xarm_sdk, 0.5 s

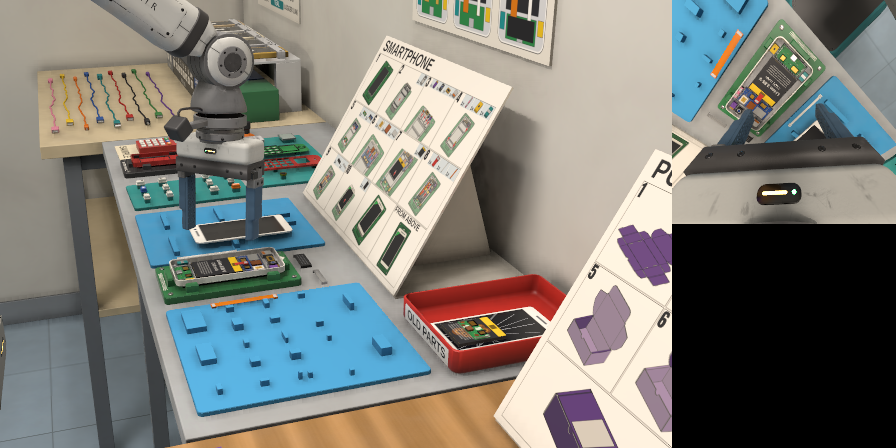R 476 71 64, -7 -9 -99, -75 66 0, 89. Base. Camera 309 -1012 492, 27 89 -37, 96 -30 0
arm.set_servo_cartesian([476.4, 70.5, 64.5, -179.8, -6.4, -131.6])
arm.set_gripper_position(692)
base.move(0.0, 0.0, 0.0)

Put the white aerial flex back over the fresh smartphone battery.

arm.set_servo_cartesian([462.4, 97.8, 52.6, -180.0, -7.0, -95.2])
arm.set_gripper_position(711)
base.move(0.1, 0.0, 0.0)
